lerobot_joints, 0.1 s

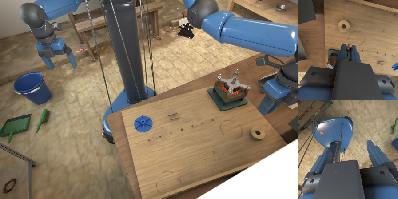R joints 12 -35 138 0 -103 -12, 216 -245 157, 0 0 -100, 0 -100 0, 94. L joints 34 28 75 0 -103 -18, 513 505 172, 0 0 -100, 27 -96 0, 13. Torso joints 800. Base. Camera 812 155 635, -62 -3 -79, 3 100 -6
{"right_j1.pos": 12.2, "right_j2.pos": -35.3, "right_j3.pos": 138.0, "right_j4.pos": 0.1, "right_j5.pos": -102.7, "right_j6.pos": -12.2, "right_grip.pos": 100, "left_j1.pos": 33.9, "left_j2.pos": 27.8, "left_j3.pos": 75.1, "left_j4.pos": 0.2, "left_j5.pos": -102.8, "left_j6.pos": -18.0, "left_grip.pos": 14, "t1.pos": 800.4, "forward.pos": 0.0, "left.pos": 0.0, "turn_left.pos": 0.0}

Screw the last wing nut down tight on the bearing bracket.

{"right_j1.pos": 12.3, "right_j2.pos": -35.3, "right_j3.pos": 138.0, "right_j4.pos": 0.1, "right_j5.pos": -102.7, "right_j6.pos": -12.3, "right_grip.pos": 100, "left_j1.pos": 37.9, "left_j2.pos": 21.7, "left_j3.pos": 83.0, "left_j4.pos": 0.2, "left_j5.pos": -104.6, "left_j6.pos": -21.5, "left_grip.pos": 9, "t1.pos": 800.5, "forward.pos": 0.1, "left.pos": -0.1, "turn_left.pos": 0.0}
